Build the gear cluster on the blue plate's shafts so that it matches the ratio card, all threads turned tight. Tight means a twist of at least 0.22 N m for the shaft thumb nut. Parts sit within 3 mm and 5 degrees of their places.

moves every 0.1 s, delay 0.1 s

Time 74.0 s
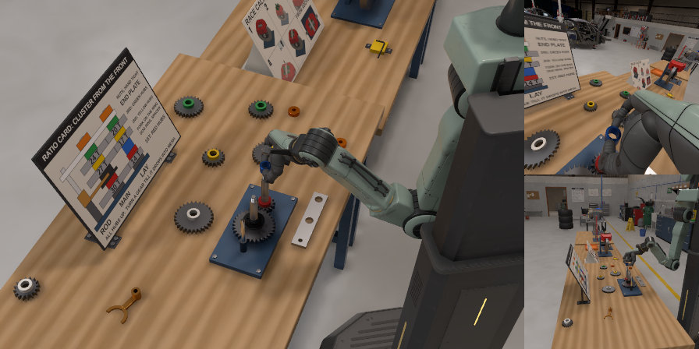C548 R496829545461592499494499600012t523534629i524577631m508554576r487551568e590833514

hold
hold
R500504500499499500500
R500508500
R500511501
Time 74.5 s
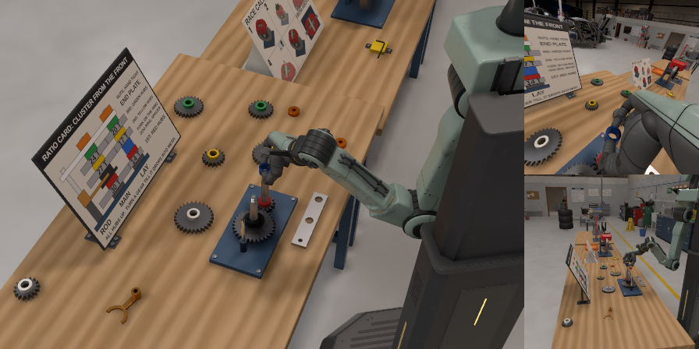C548 R495829544461592497493500600012t523534629i524577631m508554576r487551568e590833514

R500513500
R500514500
R500515500
R500518500
R501522500
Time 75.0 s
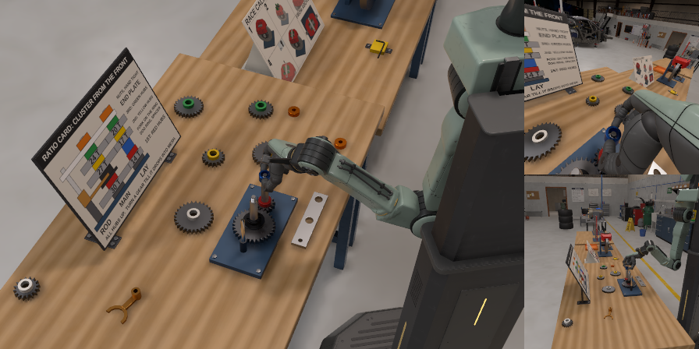C548 R495837544461592497493501600012t523534629i524577631m508554576r487551568e595833514

R500527500
R500530500
R501526500
R501519500
R500513500
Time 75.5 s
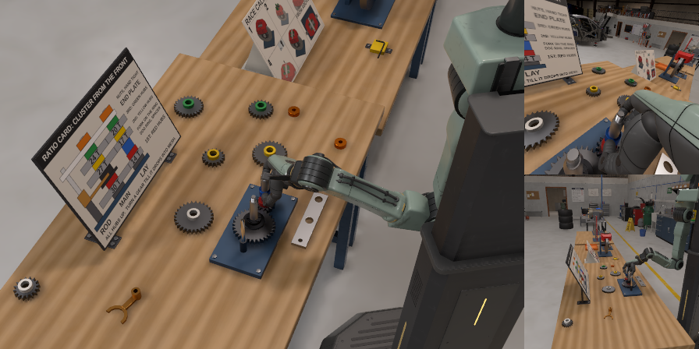C548 R495851544461592497493500600012t523534629i524577631m508554576r487551568e603833513

R500508499
R500505499
R500504500
hold
hold
